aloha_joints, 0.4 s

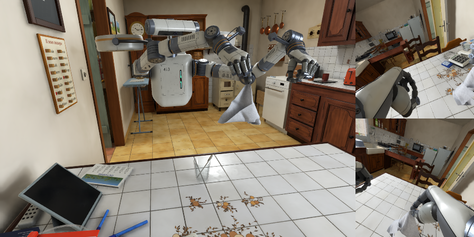R joints 111 -17 -91 45 -105 61 -105, 557 223 1169, 15 38 -91, 99 2 17, 0, tips 10 44 123, 17 51 125, 6 45 63, -10 44 56, -22 42 51. L joints 71 51 -14 62 63 -88 -1, 558 402 1145, 17 -30 -94, -99 -6 -16, 0, tips 18 -39 106, 20 -51 108, 7 -43 68, -10 -42 61, -21 -40 55. Torso joints 586. Camera 1191 -105 1260, -94 11 -32, 13 99 -4
[1.236, 0.889, -0.237, 1.082, 1.104, -1.532, -0.015, 0.00, 0.018, -0.039, 0.106, 0.020, -0.051, 0.108, 0.007, -0.043, 0.068, -0.010, -0.042, 0.061, -0.021, -0.040, 0.055, 1.938, -0.293, -1.584, 0.791, -1.840, 1.057, -1.839, 0.00, 0.010, 0.044, 0.123, 0.017, 0.051, 0.125, 0.006, 0.045, 0.063, -0.010, 0.044, 0.056, -0.022, 0.042, 0.051, 0.586]

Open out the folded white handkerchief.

[1.203, 0.894, -0.223, 1.126, 1.107, -1.526, 0.025, 0.01, 0.018, -0.041, 0.105, 0.020, -0.049, 0.107, 0.007, -0.043, 0.069, -0.010, -0.041, 0.061, -0.022, -0.040, 0.054, 1.944, -0.283, -1.588, 0.810, -1.843, 1.071, -1.814, 0.00, 0.016, 0.054, 0.120, 0.018, 0.040, 0.121, 0.006, 0.045, 0.063, -0.010, 0.044, 0.055, -0.022, 0.042, 0.051, 0.586]
